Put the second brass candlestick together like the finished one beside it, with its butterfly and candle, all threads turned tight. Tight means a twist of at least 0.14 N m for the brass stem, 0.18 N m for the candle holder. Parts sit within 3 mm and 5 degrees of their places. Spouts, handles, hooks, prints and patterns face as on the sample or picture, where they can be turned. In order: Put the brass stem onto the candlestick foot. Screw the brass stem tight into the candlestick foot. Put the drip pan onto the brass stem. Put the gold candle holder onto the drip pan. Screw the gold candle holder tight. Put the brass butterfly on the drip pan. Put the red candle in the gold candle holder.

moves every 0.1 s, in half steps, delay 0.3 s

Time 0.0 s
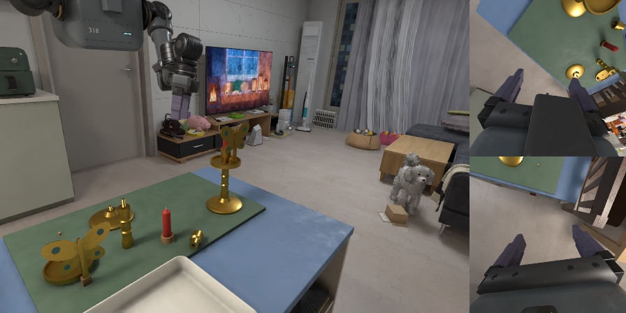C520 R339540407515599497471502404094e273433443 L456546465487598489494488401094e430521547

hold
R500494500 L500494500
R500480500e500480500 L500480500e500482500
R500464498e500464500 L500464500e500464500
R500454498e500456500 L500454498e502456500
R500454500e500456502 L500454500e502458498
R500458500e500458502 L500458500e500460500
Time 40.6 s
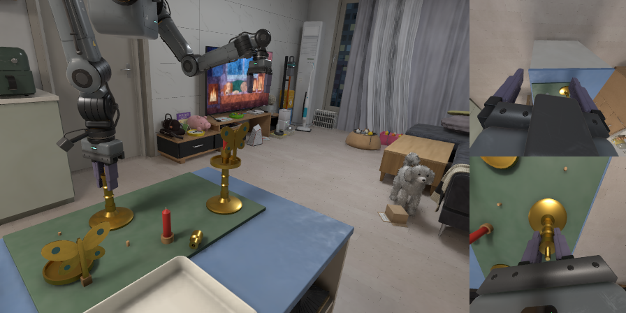C520 R417584413500600500417500556026e407440402 L526532549498598483565488425094e450508589

R500502500500608500500
R500502500500606500500
R500502500500606500500
R500502500500608500500
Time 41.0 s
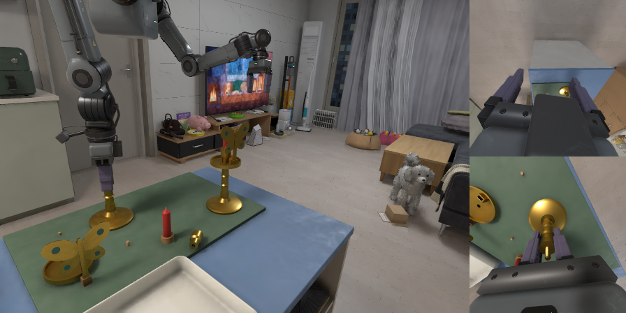C520 R417584413500600500475500597026e407440402 L526532549498598483565488425094e450508589

R500502500500606500500
R498502500500588500500
R498502500500568500500
R500502500500548500500
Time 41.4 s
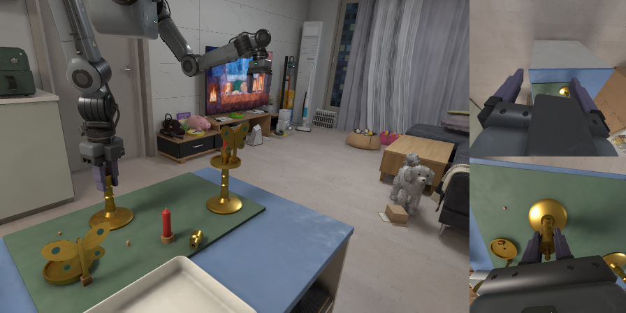C520 R417584413500600500561500579027e407440402 L526532549498598483565488425094e450508589

R500502500500534500500
R500502500500518500500
hold
hold
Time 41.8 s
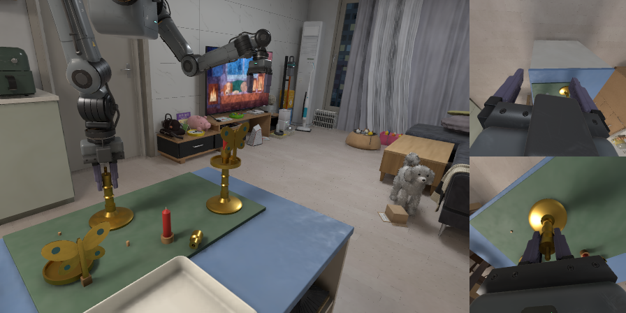C520 R417584413500600500590500544027e407440402 L526532549498598483565488425094e450508589

hold
hold
R500502500500502500519
hold
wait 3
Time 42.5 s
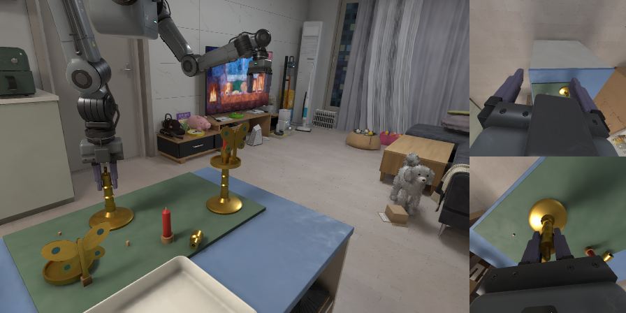C520 R417584413500600500592500540026e407440402 L526532549498598483565488425094e450508589

hold
R500498500
R500498500500498500500
R500490500500486500500
R500478500500468500500e490478500
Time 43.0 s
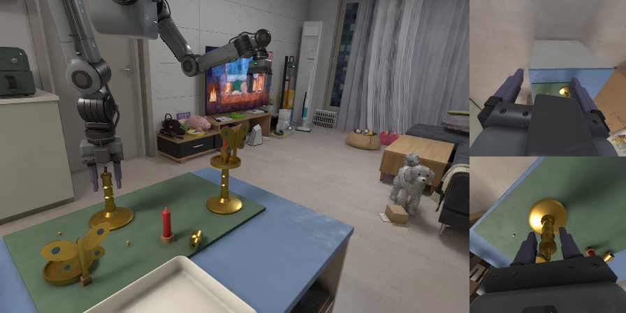C520 R417584413500600500592500539045e407440402 L526532549498598483565488425094e450508589

R500464500498446500500e486466502
R500454500500426500500e487454504
R499446496500414502500e485448508
R498440488498412502500e486442510
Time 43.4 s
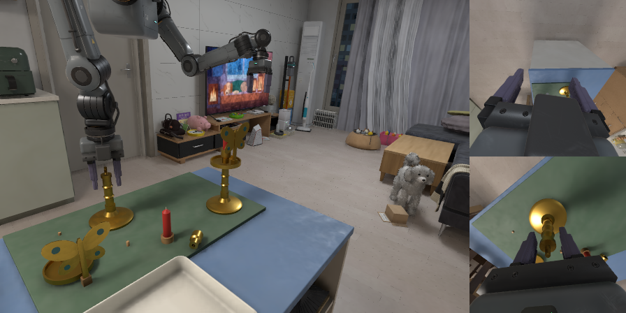C520 R417581413500600500584500555045e405436402 L526532549498598483565488425094e450507589

R493444470497418508500
R486456445492428515500
R484478423489436520500
R478502407486440524500
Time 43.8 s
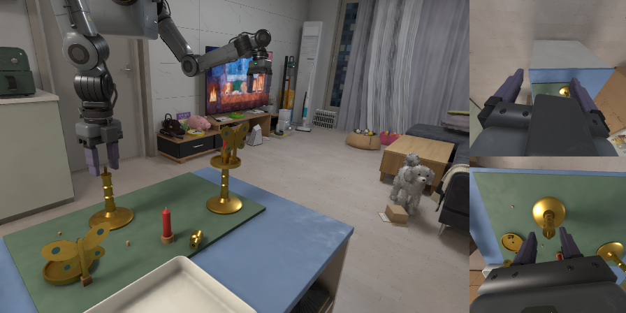C520 R417568411499600498534502594045e402423404 L526532549498598483565488425094e450508589

R479528403486444526500
R480552410487448530500
R481568418489448533500
R483580430491448533500
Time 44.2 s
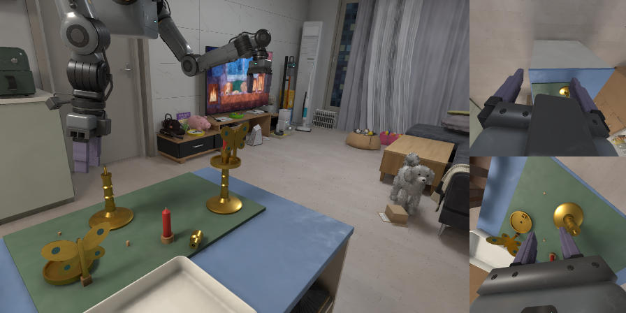C520 R413565396488599488490511599045e404422404 L526532549498598483565488425094e450508589

R485588443490452535500
R489590456493456533500
R491578468496466528500
R495558481497478518500
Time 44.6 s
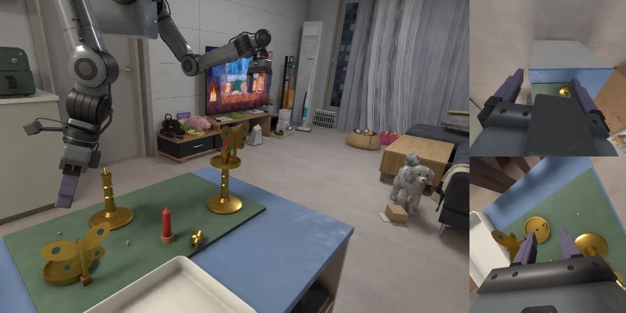C520 R409581376471591470445510583045e410448402 L526532549498598483565488425094e450508589

R499536492497488508500
R501516496497496504500
R500506498
hold
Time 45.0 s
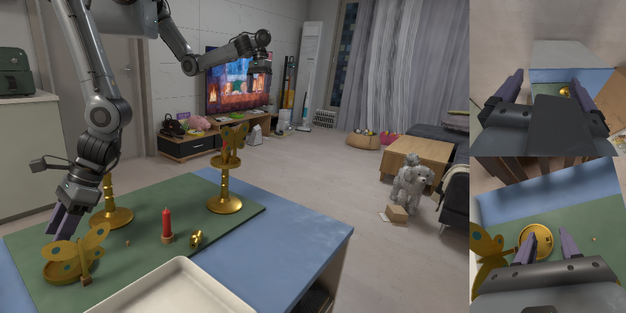C520 R407596370463584461427500568045e413466405 L526532549498598483565488425094e450508589

hold
hold
hold
hold
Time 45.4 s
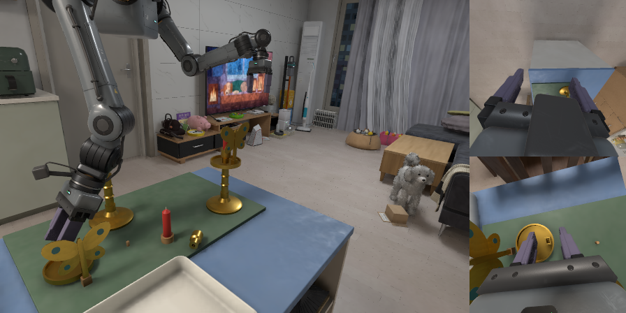C520 R407597369463584460427500568045e413467406 L526532549498598483565488425094e450508589

R500502500500500500492
R500504500
R500516500
R500526500500498498500
R500530502
R500526500
R500518500
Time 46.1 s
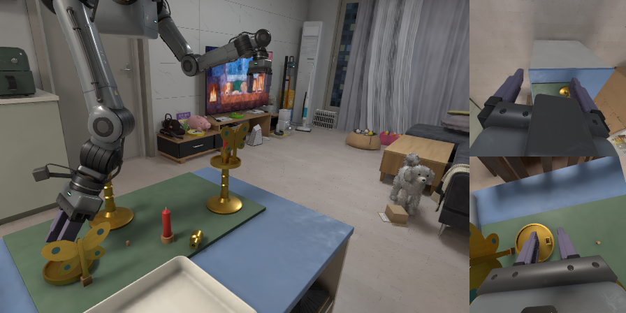C520 R407600369463584460427500568037e413470407 L526532549498598483565488425094e450508589

R500508500
hold
hold
hold
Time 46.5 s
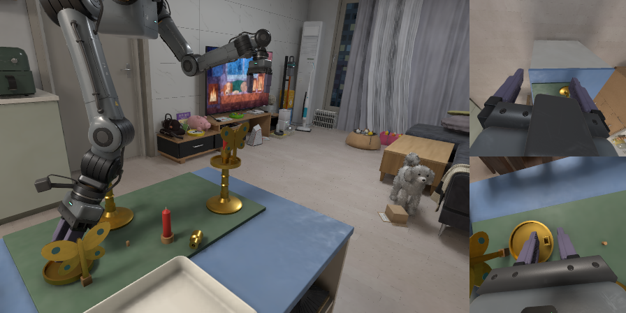C520 R407605369464584460426500567037e414474408 L526532549498598483565488425094e450508589

R500500500500500500462
hold
hold
hold
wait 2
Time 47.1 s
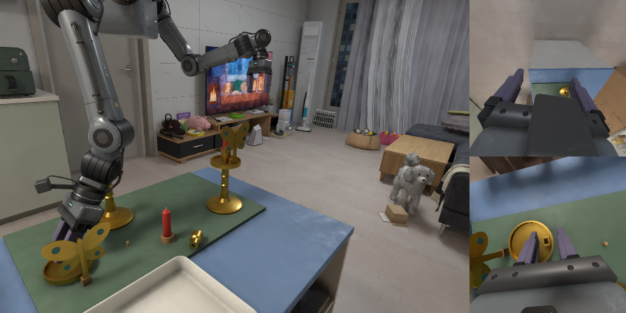C520 R407605369464584460426501567028e414474408 L526532549498598483565488425094e450508589

hold
R500498500
R500492500
R500482500500498500500
R502472498500488500500
R504460499500474500500
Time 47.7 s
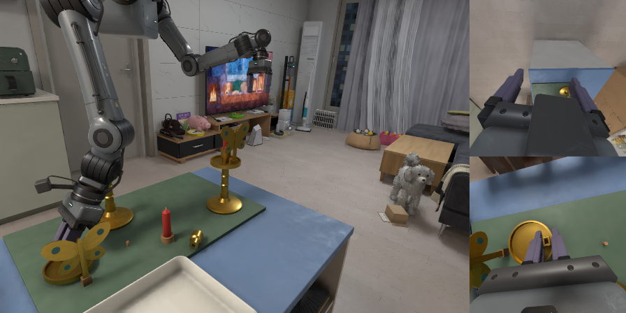C520 R407605370464584460426500567019e414473408 L526532549498598483565488425094e450508589

R506452499500458500500
R510448500500440500500
R512446504500428500500
R513446508500424500500
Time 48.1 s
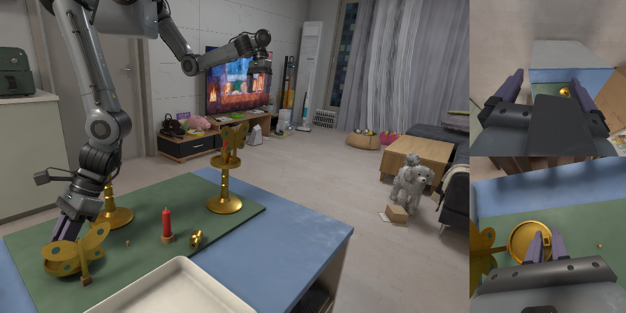C520 R407599370468584457420500559019e412467406 L526532549498598483565488425094e450508589

R515448510500424498500
R516448513498424498500
R518448517498422498500
R519448519500422500500
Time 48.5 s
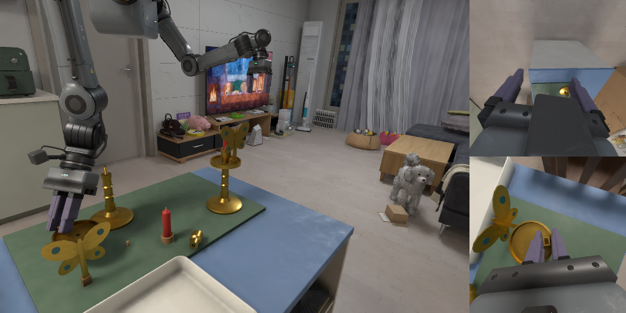C520 R410586371497584446400500505019e409448402 L526532549498598483565488425094e450508589

R519450521500422500500
R520450526500422498500
R519454533500422498500
R519456535500422498500
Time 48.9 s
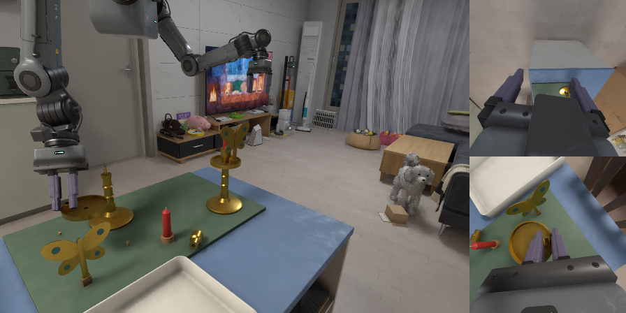C520 R413576375524584452411499455019e408441402 L526532549498598483565488425094e450508589

R520460542500420498500
R519464546500420498500
R520472552500422498500e500482502
R519480556502422500500
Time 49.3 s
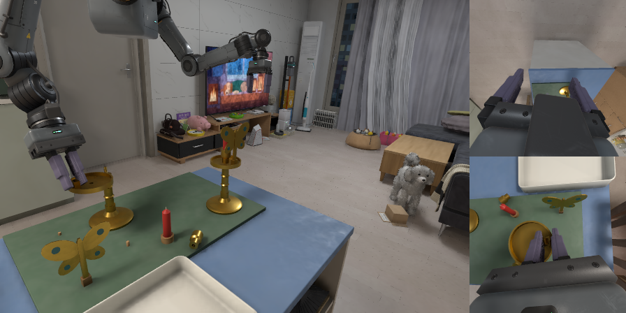C520 R418565383549584477458500409019e409435402 L526532549498598483565488425094e450508589

R519486558502422500500
R517492559502422500500
R515500557502424500500
R514506553502430500500
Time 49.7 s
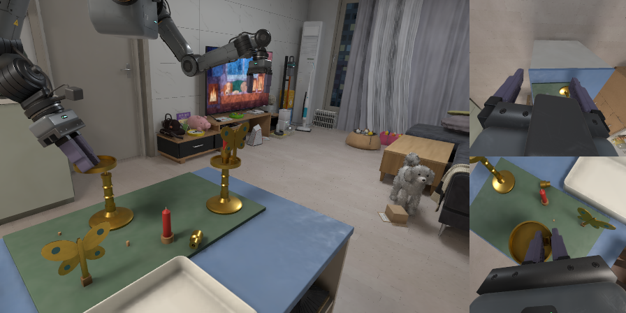C520 R422559394553584508516499401019e410431403 L526532549498598483565488425094e450508589

R510510540502444500500
R506512525502464500500
R502510512500482500500
R501506506500494500500
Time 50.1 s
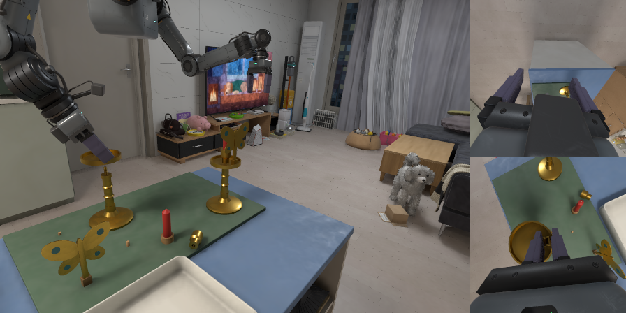C520 R425559406541584535565500424019e413429403 L526532549498598483565488425094e450508589

hold
hold
hold
hold
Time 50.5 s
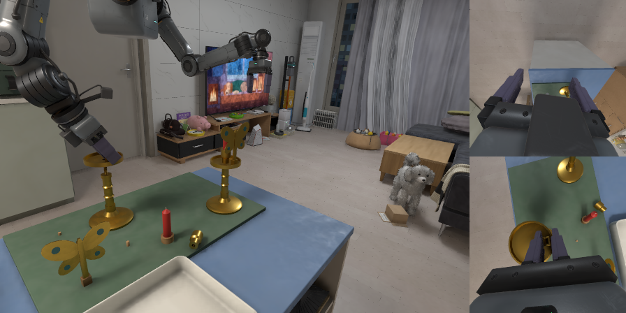C520 R426561409537584540574500433019e413430403 L526532549498598483565488425094e450508589

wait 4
R498500500
R498502500502498500500
R498508500
R500512498
R500514500
R500512500
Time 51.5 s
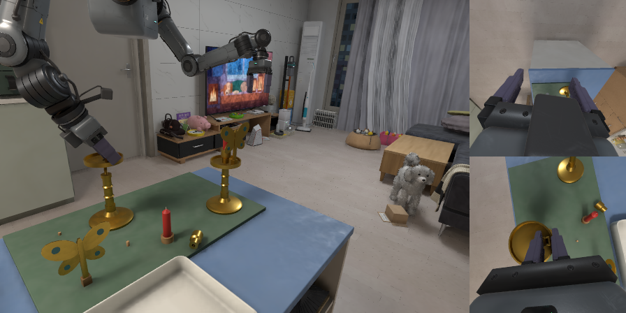C520 R426562409536584541574500433019e413431403 L526532549498598483565488425094e450508589

R498506500
R498502498
hold
hold
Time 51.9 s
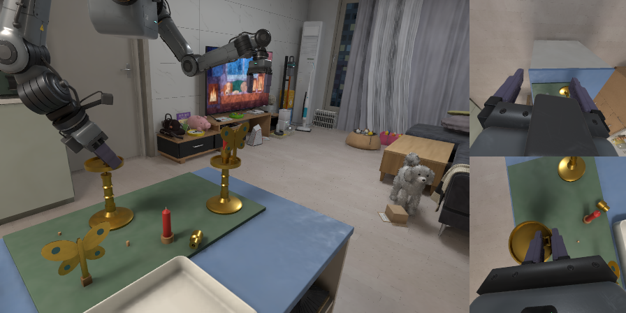C520 R426565409536584541574500433019e412434403 L526532549498598483565488425094e450508589

R500498500
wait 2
R500500500
R500502500
R500508500
R500514500
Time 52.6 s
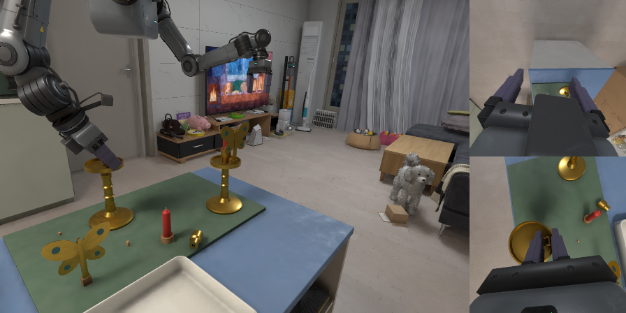C520 R426565409536584541574500433019e412434403 L526532549498598483565488425094e450508589

R500516500
R500514500
R500508498
R500504498
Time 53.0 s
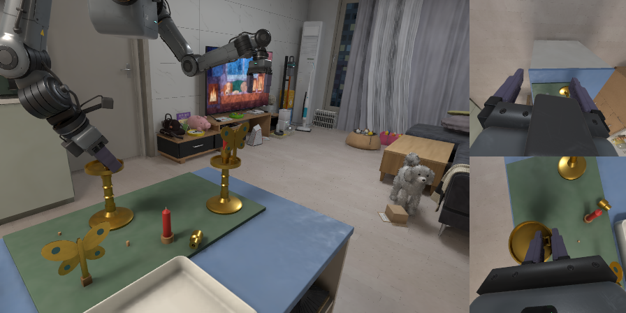C520 R426567409536584541574500433019e412436403 L526532549498598483565488425094e450508589

hold
hold
hold
R500500500500500500520
